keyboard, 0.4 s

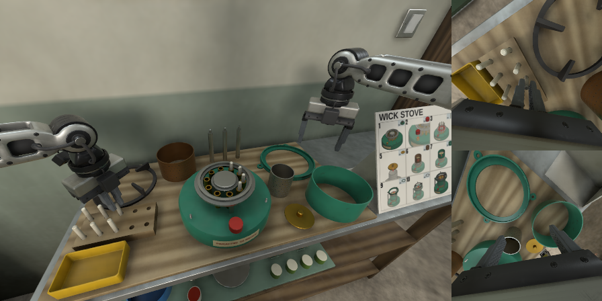R 274 270 427, 0 100 0, 89 0 -45, 90. L -289 369 286, 0 100 0, 46 0 89, 10. Base. Camera 453, 0 58 82, 100 0 0

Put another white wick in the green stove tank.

L> r13 x4
